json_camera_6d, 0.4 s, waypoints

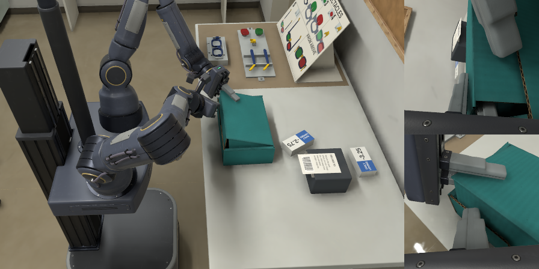R 45 -99 1362, 52 -1 86, 76 47 -45, 0. L 111 -118 1375, 65 69 -33, -29 62 73, 8. Base. Camera 1025, -1 -68 -73
{"right": {"position": [0.045, -0.099, 1.362], "rotation": [0.402, -0.880, -0.252, 0.757, 0.474, -0.450], "gripper": 0.000}, "left": {"position": [0.111, -0.118, 1.375], "rotation": [-0.707, 0.380, -0.597, -0.285, 0.619, 0.732], "gripper": 0.008}, "base": [0.000, 0.000, 0.000]}

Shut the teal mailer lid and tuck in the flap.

{"right": {"position": [0.052, -0.112, 1.305], "rotation": [0.394, -0.887, -0.240, 0.766, 0.461, -0.448], "gripper": 0.000}, "left": {"position": [0.110, -0.118, 1.375], "rotation": [-0.711, 0.378, -0.593, -0.282, 0.620, 0.732], "gripper": 0.000}, "base": [0.000, 0.000, 0.000]}
